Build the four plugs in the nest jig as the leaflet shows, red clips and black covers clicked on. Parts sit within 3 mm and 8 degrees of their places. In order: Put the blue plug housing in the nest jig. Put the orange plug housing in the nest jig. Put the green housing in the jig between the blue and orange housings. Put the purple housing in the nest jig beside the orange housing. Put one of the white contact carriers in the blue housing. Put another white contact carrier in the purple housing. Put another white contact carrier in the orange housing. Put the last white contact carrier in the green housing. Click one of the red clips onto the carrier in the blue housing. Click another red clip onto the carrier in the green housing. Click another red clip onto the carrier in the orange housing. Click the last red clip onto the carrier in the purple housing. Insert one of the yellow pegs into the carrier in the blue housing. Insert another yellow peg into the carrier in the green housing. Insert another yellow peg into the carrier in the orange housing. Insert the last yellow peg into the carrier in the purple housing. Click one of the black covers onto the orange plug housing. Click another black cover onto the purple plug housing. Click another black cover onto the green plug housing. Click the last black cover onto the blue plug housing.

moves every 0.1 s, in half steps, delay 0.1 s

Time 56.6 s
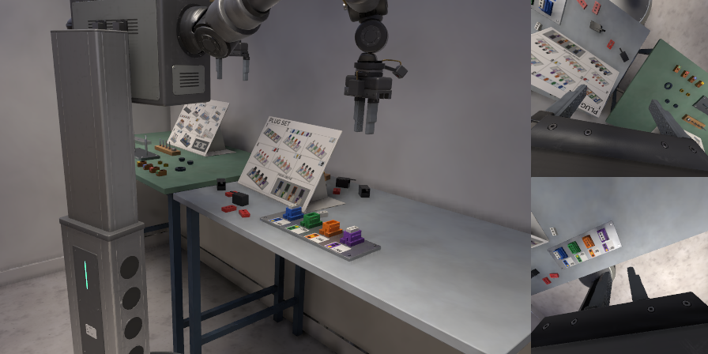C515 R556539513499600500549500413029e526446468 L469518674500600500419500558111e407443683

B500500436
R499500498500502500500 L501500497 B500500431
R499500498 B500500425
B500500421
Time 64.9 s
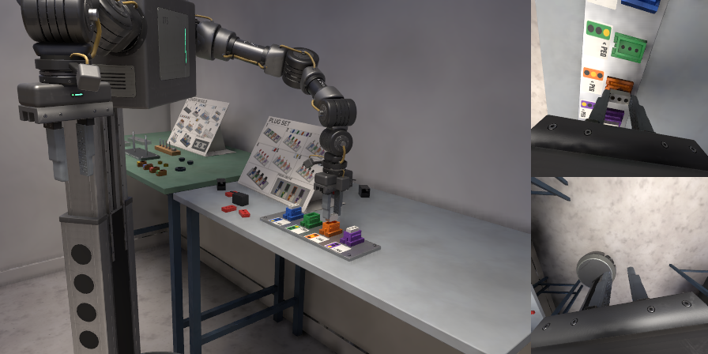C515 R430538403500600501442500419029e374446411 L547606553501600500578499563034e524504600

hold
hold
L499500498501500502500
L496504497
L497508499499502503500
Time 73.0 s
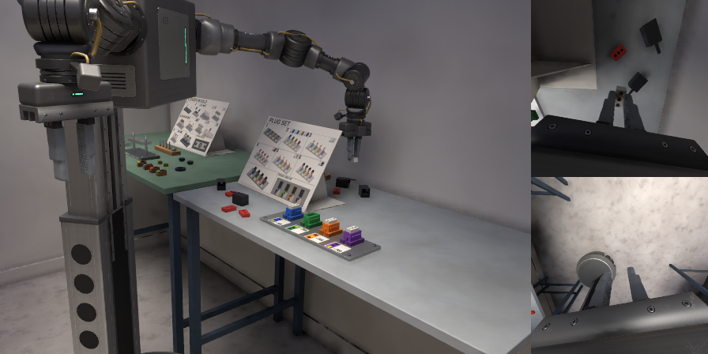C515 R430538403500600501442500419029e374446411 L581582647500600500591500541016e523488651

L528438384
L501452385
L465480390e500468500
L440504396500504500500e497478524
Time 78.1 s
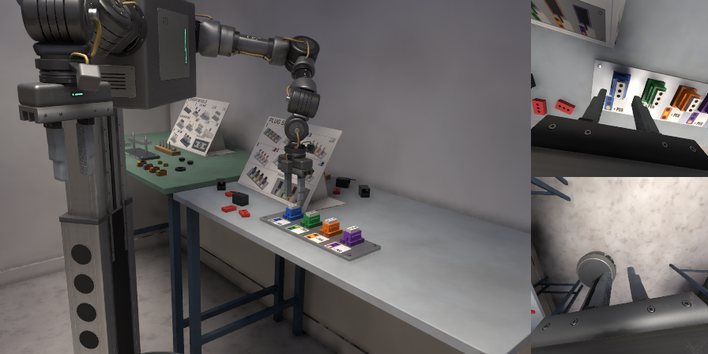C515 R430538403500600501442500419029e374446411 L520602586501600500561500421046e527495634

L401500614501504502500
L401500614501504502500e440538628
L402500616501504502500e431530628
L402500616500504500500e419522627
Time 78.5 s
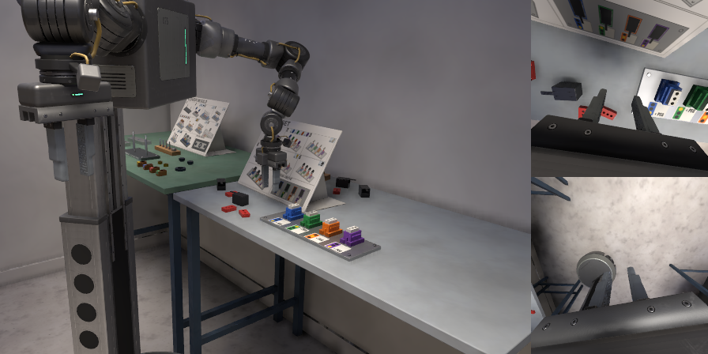C515 R430538403500600501442501419029e374446411 L501602608500600500559500419046e519499657

L403504613500504500500e402520632
L406506610e382516633
L415512600501502502500
L424516589
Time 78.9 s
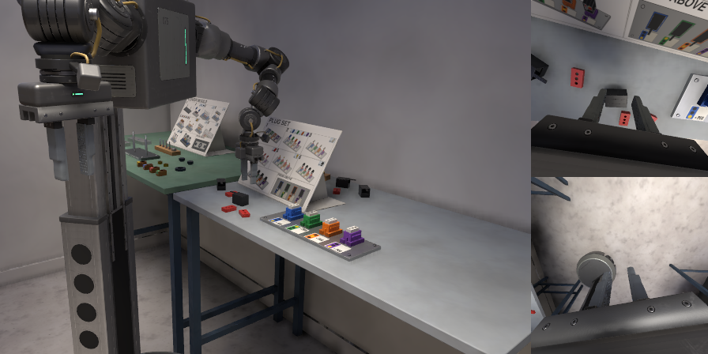C515 R430538403500600501442500419029e374446411 L483602630500600500557500418046e501504683

L441524569500502500500
L457528552500502500500
L476526533
L487522518
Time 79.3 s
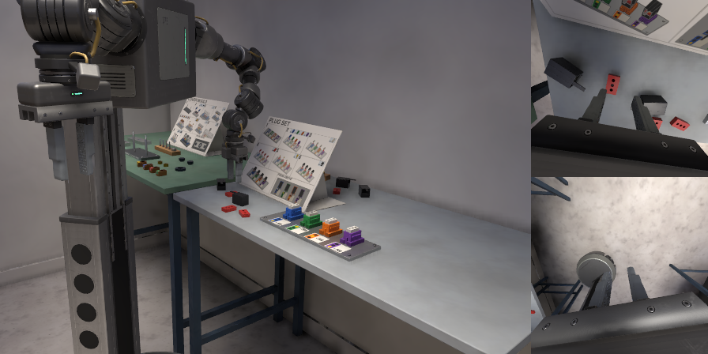C515 R430538403500600501442500419029e374446411 L471606644500600500556501417046e481503698

L495514507
L496510502
hold
hold
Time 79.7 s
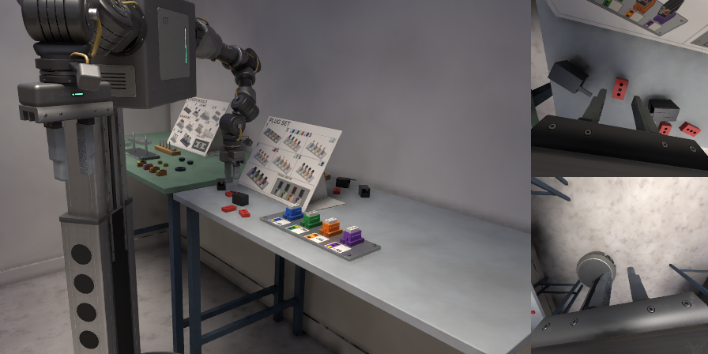C515 R430538403500600501442500419029e374446411 L469610647500600501556501417046e478504700

hold
L502516499
L502532499499502498500
L502544499
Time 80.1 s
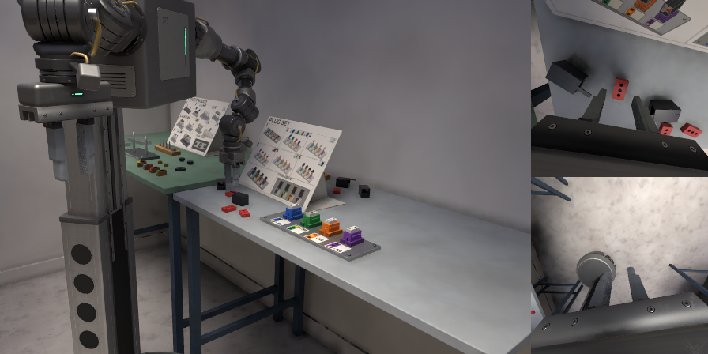C515 R430538403500600501442500419029e374446411 L469612647500600500556501417046e478505700

L500544500
L500534500
L500522500500500500460
L500510500500500500460
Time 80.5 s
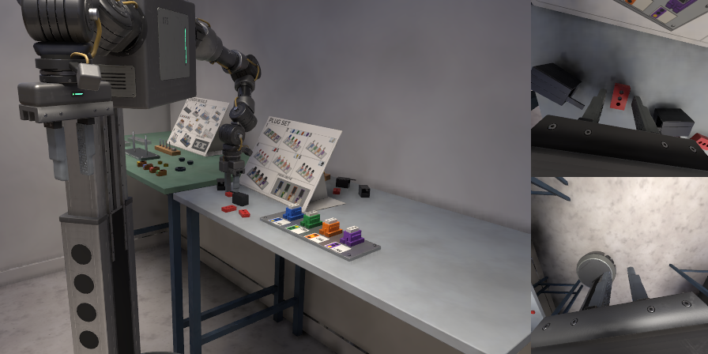C515 R430538403500600501442500419029e374446411 L469619647500600500555500416046e478509698

L500504500500500500460
L500500500500500500464
hold
hold
L500496500
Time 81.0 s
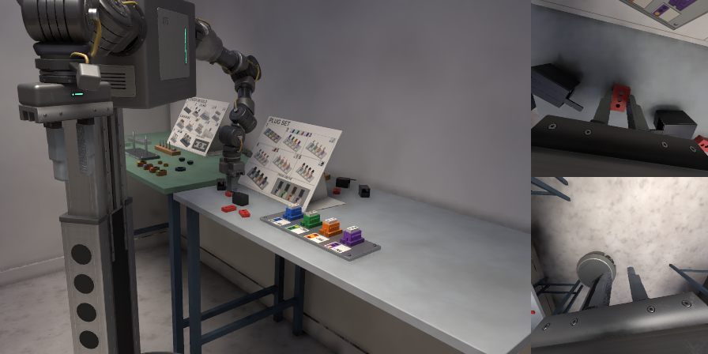C515 R430538403500600501442500419029e374446411 L469620647500600500555500416026e478510698

L501480497
L509460491
L529442465498498501500
L551436438e582484453
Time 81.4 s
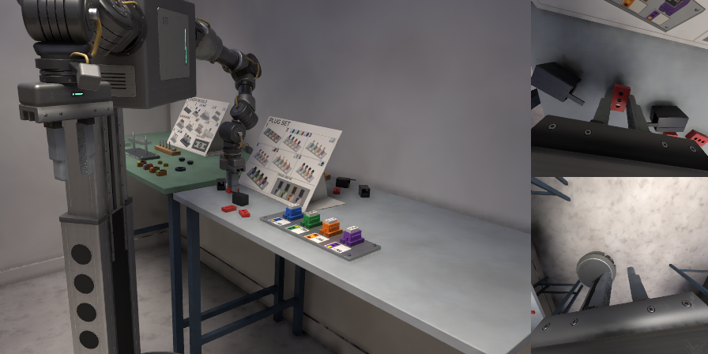C515 R430538403500600501442500419029e374446411 L470615646500600500555500416026e478508699

L572442413500496500500
L585452402503496501500
L592464394503494501500
L594472390503494501500
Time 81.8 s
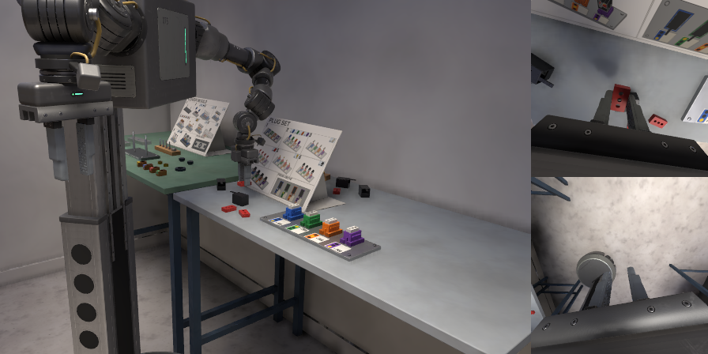C515 R430538403500600501442500419029e374446411 L483605629500600499557499418026e496506686

L592482391
L592486390500496500500
L591492392500494500500e563486386
L591496392e552488392
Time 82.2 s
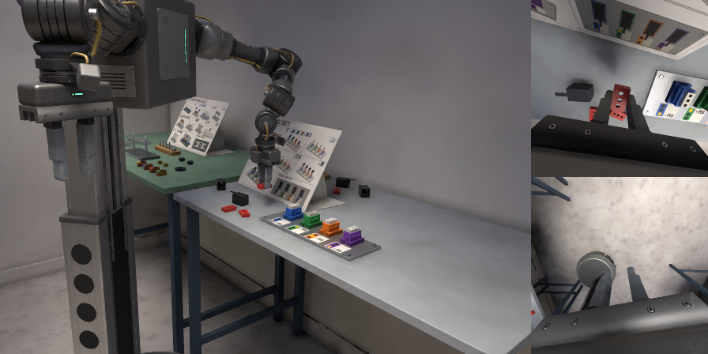C515 R430538403500600501442500419029e374446411 L501601608500600500560500420026e515504664

L584504400499496498500e538496404
L574508412e527500416
L557512432499498498500
L545514448
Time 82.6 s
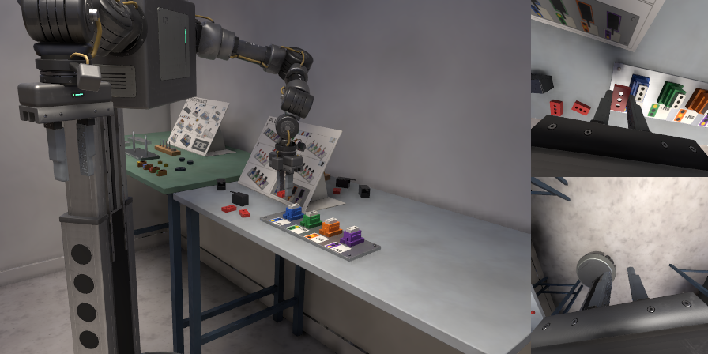C515 R430538403500600501442500419029e374446411 L516602590500600500562500421026e523503644

L527516466
L518516482
L507512492
L504508498
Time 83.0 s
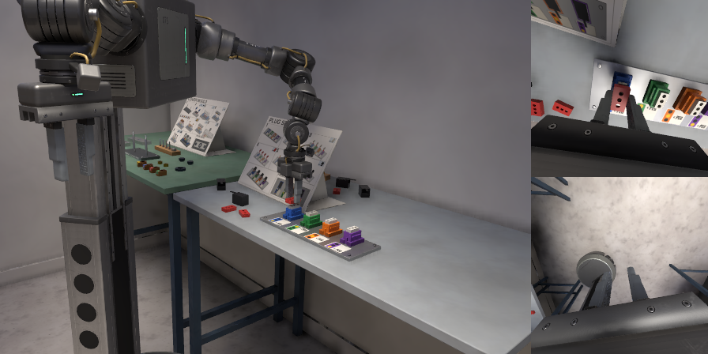C515 R430538403500600501442500419029e374446411 L521605584500600500562500422026e524505636

hold
hold
hold
L501502502500498500500
L502506504503496501500
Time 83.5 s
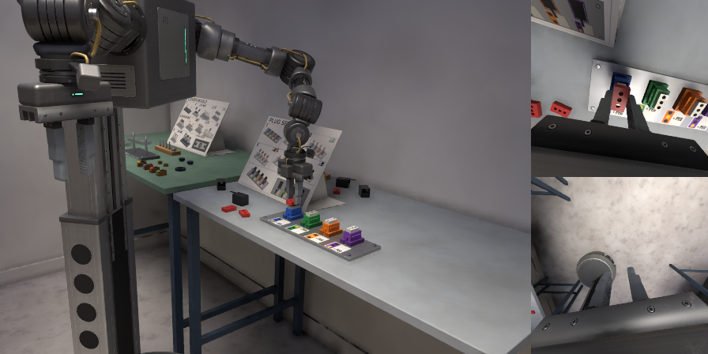C515 R430538403500600501442500419029e374446411 L522606583500600500562500422026e524505636

L502508504
L501510502
L500510500
L500510500
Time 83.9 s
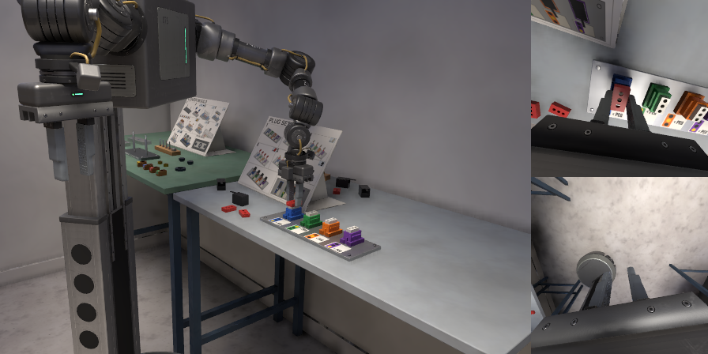C515 R430538403500600501442500419029e374446411 L522607584500600501563501423026e524506635

L500510500
L500508500
hold
L500504500
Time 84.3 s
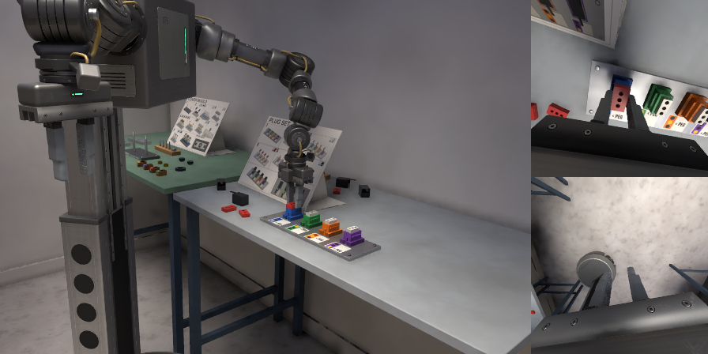C515 R430538403500600501442500419029e374446411 L522609584500600501563501423026e524507635

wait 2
L500510500
L500514500
L500518500
hold
L501512502498500501500
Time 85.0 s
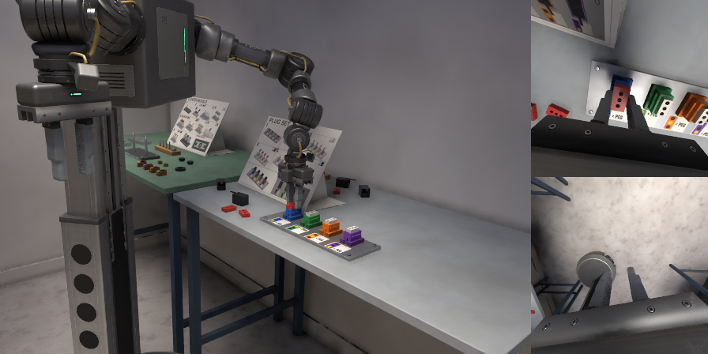C515 R429538403500600501442501419029e374446411 L522609584500600501563501423026e524508635

L501506502
L501500502
L500494500
L500498500
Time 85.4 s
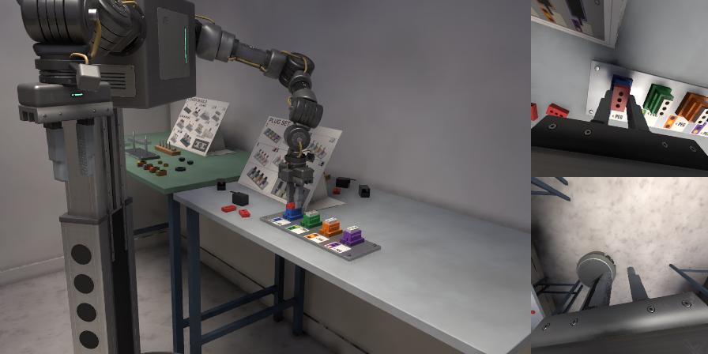C515 R430538403500600501442500419029e374446411 L522609584500600500563500423026e523508636

L500502500
hold
hold
hold
L500502500500500500513
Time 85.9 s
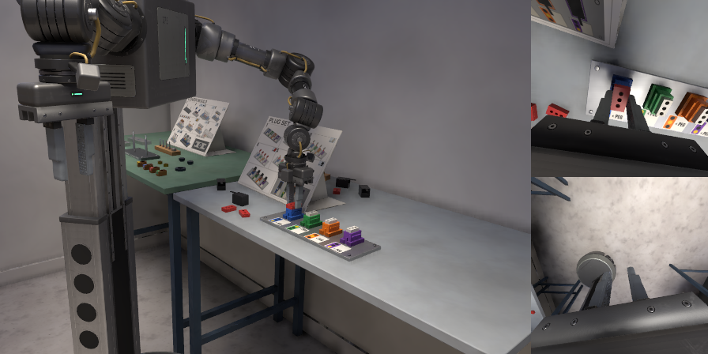C515 R430538403500600501442500419029e374446411 L522609584500600501563500423026e523508635

hold
hold
hold
L500496500
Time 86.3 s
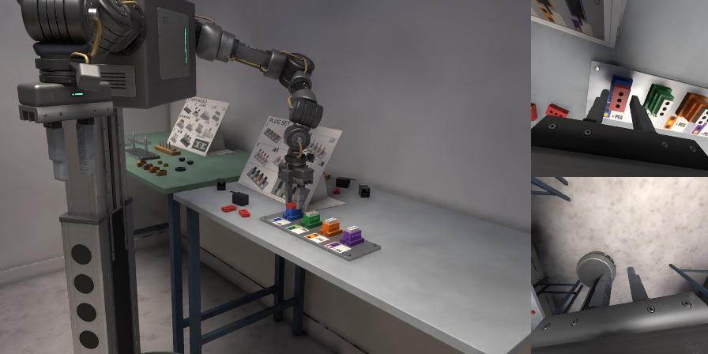C515 R430538403500600501442500419029e374446411 L522609584500600501563500423039e523508635

L496480502
L488462506500500500508
L449458519
L410466535e497488533
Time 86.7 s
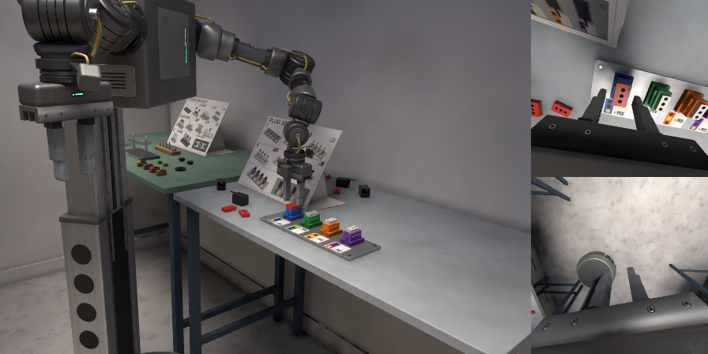C515 R430538403500600501442500419029e374446411 L520605585500600501563500423047e524506636

L378480547e491504531
L369490552e490516528
L365500552e486534516
L369506552501502502500e485544506
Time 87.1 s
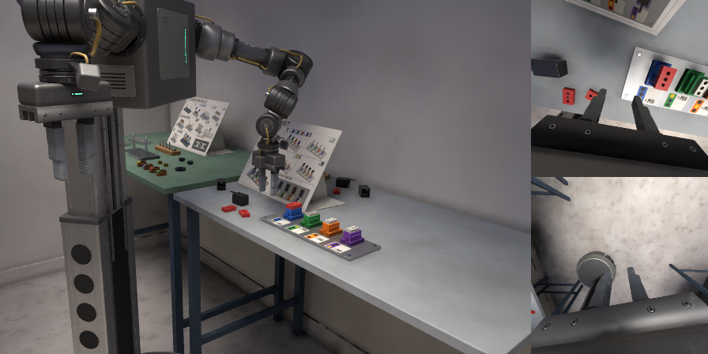C515 R430538403500600501442500419029e374446411 L498601593500600500563500423047e523506642

L380514546e486552494
L394520539e485558488
L417528532e479558490
L438532523e478554498
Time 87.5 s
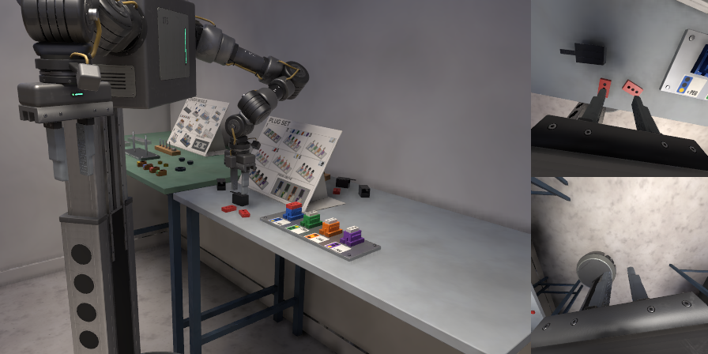C515 R430538403500600501442500419029e374446411 L476604602500600500563500422047e519515642

L463532515500500500500e481540507
L478526509
L493516504
L498508501
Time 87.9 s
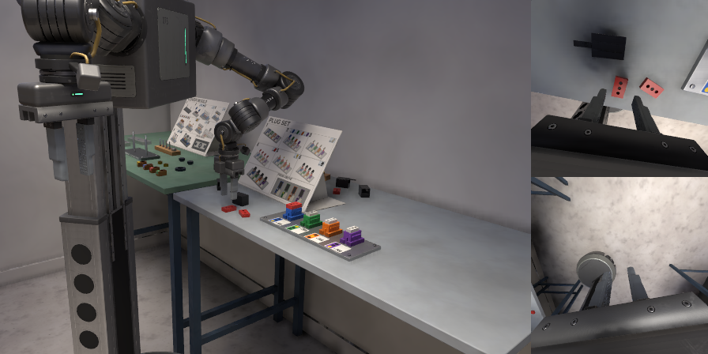C515 R430538403500600501442500419029e374446411 L469609605500600500563500422047e516524642

L500504500
hold
hold
hold
L503516501498502501500
